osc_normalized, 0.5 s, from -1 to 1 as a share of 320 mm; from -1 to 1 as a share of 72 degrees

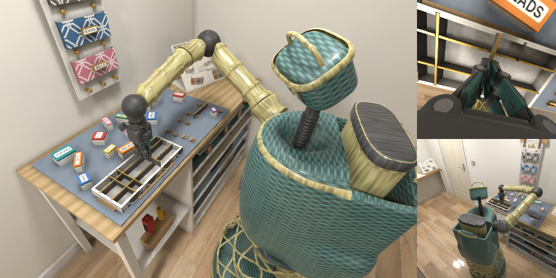R 615 -18 86, 0 0 -100, -26 -97 0, 3. Base. Camera 195 574 768, 18 -73 -66, -96 -27 3

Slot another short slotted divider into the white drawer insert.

[0.001, -0.004, -0.012, 0.000, 0.000, 0.000, 1.00, 0.000, 0.000, 0.000]
